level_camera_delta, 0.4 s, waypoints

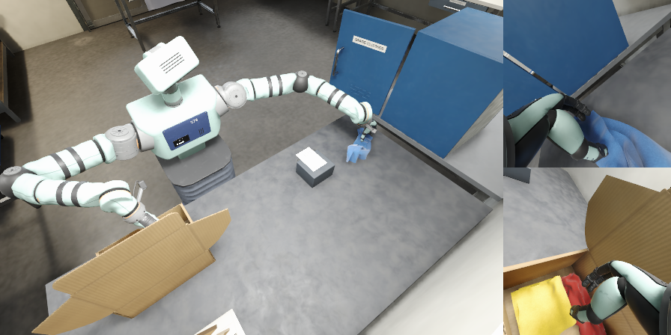R -349 748 328, -13 99 11, 82 17 -54, 35, tips 13 16 104, 18 63 105, 3 64 105. L 471 874 820, 1 100 -9, -77 -5 -64, 52, tips 13 -7 104, 18 -72 105, 3 -72 105. Base. Camera 925, -6 79 61, 100 7 0

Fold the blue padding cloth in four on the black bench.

R500500500500500500501t500499500i500500500m500500500 L500531497503497501503t500502500i500498500m500498500 B500500500
